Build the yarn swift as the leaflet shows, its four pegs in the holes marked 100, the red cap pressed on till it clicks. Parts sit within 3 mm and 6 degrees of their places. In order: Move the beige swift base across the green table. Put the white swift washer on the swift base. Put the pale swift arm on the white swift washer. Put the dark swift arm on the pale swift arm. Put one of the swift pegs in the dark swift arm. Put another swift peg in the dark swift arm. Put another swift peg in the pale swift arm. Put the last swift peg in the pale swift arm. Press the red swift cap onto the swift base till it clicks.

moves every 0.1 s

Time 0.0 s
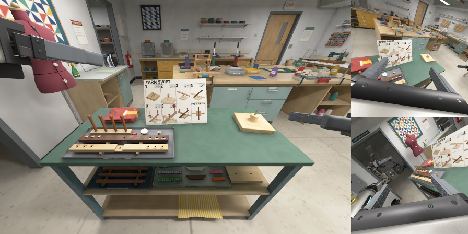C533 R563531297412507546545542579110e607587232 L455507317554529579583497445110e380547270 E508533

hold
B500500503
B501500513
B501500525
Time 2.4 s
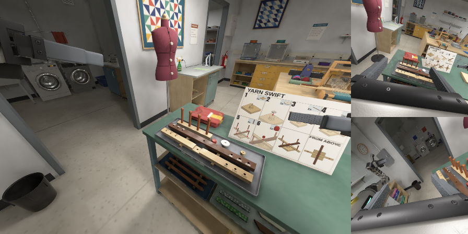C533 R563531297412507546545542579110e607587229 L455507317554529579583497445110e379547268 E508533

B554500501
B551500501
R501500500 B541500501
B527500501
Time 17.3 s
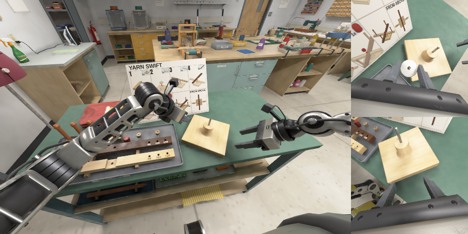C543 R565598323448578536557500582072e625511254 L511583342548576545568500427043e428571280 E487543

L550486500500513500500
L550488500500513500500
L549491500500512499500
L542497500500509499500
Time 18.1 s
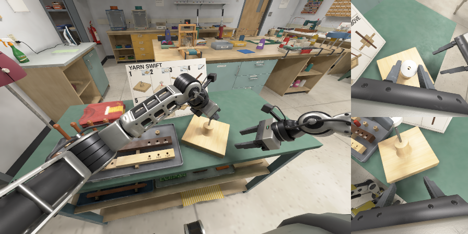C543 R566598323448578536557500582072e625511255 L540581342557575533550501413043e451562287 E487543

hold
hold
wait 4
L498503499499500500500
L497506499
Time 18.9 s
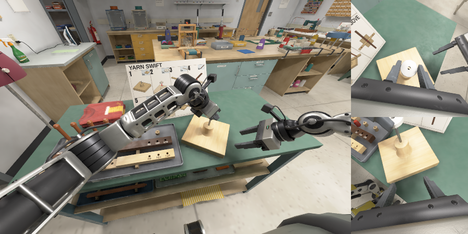C543 R566598323448578536557500582072e625511255 L540581342557576533550500414043e451562287 E487543

L498509500e500508496
L500510500
L500514500
L500517500
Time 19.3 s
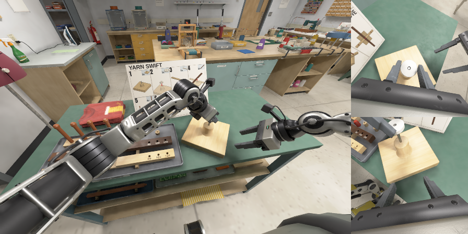C543 R566598323448578536557500582072e625511255 L540586341557575533550500413043e451565285 E487543

L499519500
L499515500500500500500
L499511500
L499507500
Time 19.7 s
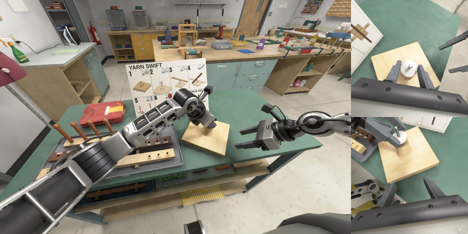C543 R566598323448578536557500582072e625511255 L540592341557575533550500413043e450568284 E487543

L499504500
hold
hold
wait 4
L499501500
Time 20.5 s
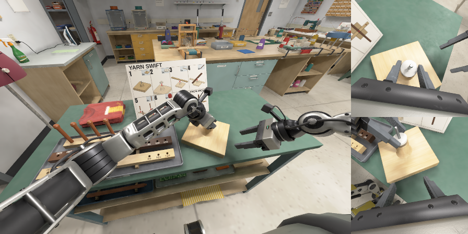C543 R566598323448578536557500582072e625511255 L540593341557575533550500413043e451568283 E487543

L499503500
hold
hold
hold
L499500500500500500521
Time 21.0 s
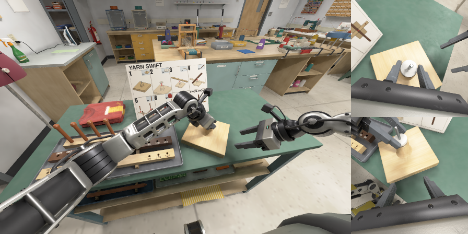C543 R566598323448578536557500582072e625511255 L540594341557575533550500413043e451569283 E487543

hold
hold
hold
L496495498
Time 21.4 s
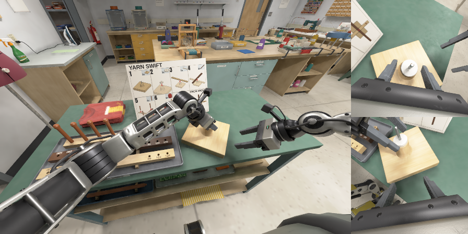C543 R566598323448578536557500582072e625511255 L539594341557575533550500413064e450569283 E487543

L489487494
L478483489500501500500
L466484485500502500500
L457489483499503501500
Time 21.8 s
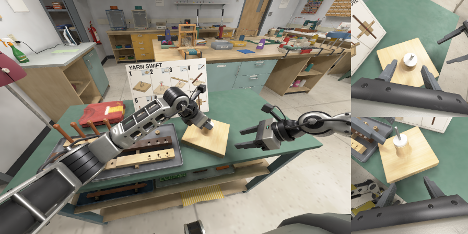C543 R566598323448578536557500582072e625511255 L530588337557575532549500413064e441569283 E487543

L453495481499505501500
L452500481499506500500
L451503481499506500500e458509480
L451504482500505501500
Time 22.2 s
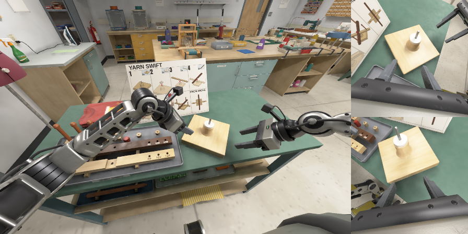C543 R566598323448578536557500582072e625512254 L512587330559576528543500410064e422572276 E487543

L451504482500505501500
L451504482499506501500
L451504482499506501500
L451504481499506500500
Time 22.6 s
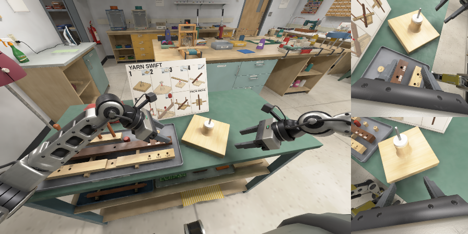C543 R566598323448578536557500582072e625511254 L488588321560577523535500406064e404572265 E487543

L451504481500506500500
L451504482500505501500
L451504482499505501500
L451504482499506500500
